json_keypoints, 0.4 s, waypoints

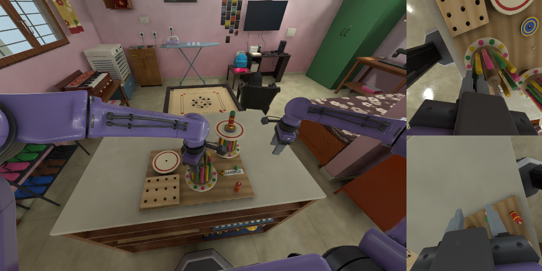R 487 -399 183, 0 0 -100, -94 34 0, 48. L 418 -26 203, 0 0 -100, 86 -51 0, 11. Base. Camera 131 -12 661, 71 -10 -70, -14 -99 0
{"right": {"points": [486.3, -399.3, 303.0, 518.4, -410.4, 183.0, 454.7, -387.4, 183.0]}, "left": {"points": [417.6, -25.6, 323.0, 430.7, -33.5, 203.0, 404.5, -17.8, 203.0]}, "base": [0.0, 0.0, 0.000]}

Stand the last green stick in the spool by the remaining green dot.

{"right": {"points": [486.5, -399.4, 302.9, 518.5, -410.4, 182.9, 454.9, -387.4, 182.9]}, "left": {"points": [417.7, -25.6, 322.9, 438.0, -38.0, 202.9, 397.2, -13.5, 202.9]}, "base": [0.0, 0.0, -0.001]}
